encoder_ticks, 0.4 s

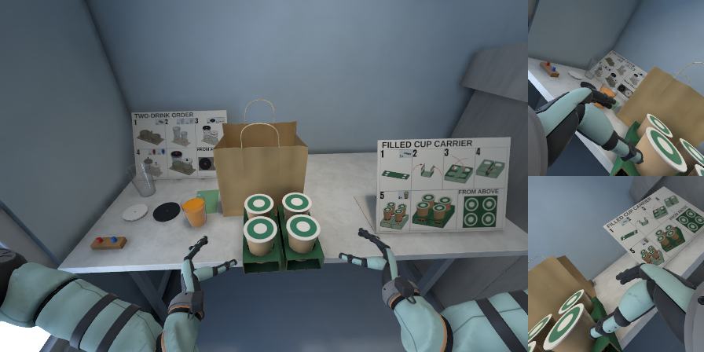R joints 93 68 -122 128 -6 -90 -116, 536 -181 126, 66 74 -16, 74 -67 -1, 81, tips 13 -10 103, 18 89 104, 4 90 105. L joints 75 57 -101 134 21 -128 -117, 495 142 127, 82 -55 -17, -56 -83 -1, 81, tips 13 10 103, 17 -89 104, 3 -90 106. Torso joints 174. Base. Head 4 22. Camera 203 6 547, 82 6 -57, 7 -100 -2
3109,2827,654,3500,1978,1020,730,81,13,-10,103,18,89,104,4,90,105,2905,2694,901,3577,2287,587,718,81,13,10,103,17,-89,104,3,-90,106,174,0,0,2048,2093,2298

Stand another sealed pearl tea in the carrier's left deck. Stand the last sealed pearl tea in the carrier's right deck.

done
